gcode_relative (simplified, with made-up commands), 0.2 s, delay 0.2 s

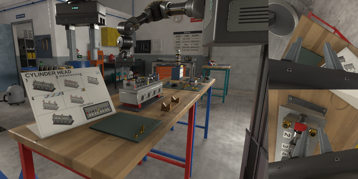R 552 -338 192, 0 0 -100, 96 29 0, 22. L 447 281 335, 0 1 -100, 100 5 0, 48. Base. Camera 196 679 343, 27 -94 -21, -96 -28 0

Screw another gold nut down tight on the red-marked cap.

T1 G91 G1 X0.0 Y0.0 Z0.0 A0.0 B0.1 C-0.4 S0.3
